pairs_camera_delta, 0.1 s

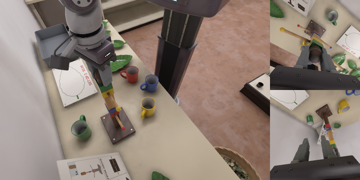R -221 -276 591, 7 98 19, 100 -7 1, 35. L -94 -37 414, 2 57 82, -79 -50 37, 33. Base. Camera 694, -2 -56 -82

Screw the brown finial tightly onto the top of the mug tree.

R: position x=+0 y=+0 z=+0 | L: position x=+0 y=-2 z=-1 rotation rx=-0.1 ry=-0.1 rz=-0.1 grip=-32 | base forward=+0 left=+0 turn_left=+0.0
